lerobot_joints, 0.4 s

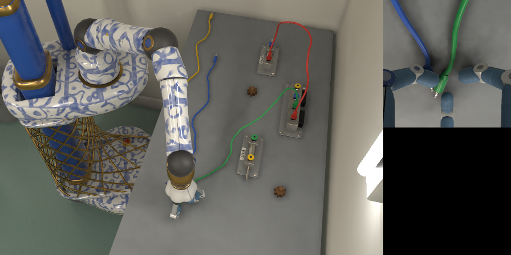R joints 41 61 -42 77 -136 -59 147, 290 -508 6, -1 1 -100, 53 -85 -1, 30, tips 0 -20 128, 21 12 133, -21 12 132. Torso joints 527. Base. Camera 249 -1044 1174, 8 57 -82, 99 -13 0
{"j1.pos": 41.2, "j2.pos": 61.4, "j3.pos": -42.4, "j4.pos": 77.0, "j5.pos": -136.5, "j6.pos": -59.0, "j7.pos": 146.6, "grip.pos": 21, "thumb_x.pos": 0.0, "thumb_y.pos": -20.1, "thumb_z.pos": 127.9, "index_x.pos": 21.3, "index_y.pos": 12.5, "index_z.pos": 132.5, "middle_x.pos": -21.2, "middle_y.pos": 12.3, "middle_z.pos": 132.4, "t1.pos": 526.7, "forward.pos": 0.0, "left.pos": 0.0, "turn_left.pos": 0.0}

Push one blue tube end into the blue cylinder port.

{"j1.pos": 40.4, "j2.pos": 59.0, "j3.pos": -43.7, "j4.pos": 78.2, "j5.pos": -136.9, "j6.pos": -60.2, "j7.pos": 146.2, "grip.pos": 28, "thumb_x.pos": 0.0, "thumb_y.pos": -33.4, "thumb_z.pos": 140.5, "index_x.pos": 20.6, "index_y.pos": 12.2, "index_z.pos": 133.2, "middle_x.pos": -21.6, "middle_y.pos": 12.0, "middle_z.pos": 132.4, "t1.pos": 526.1, "forward.pos": 0.0, "left.pos": -0.1, "turn_left.pos": 0.0}
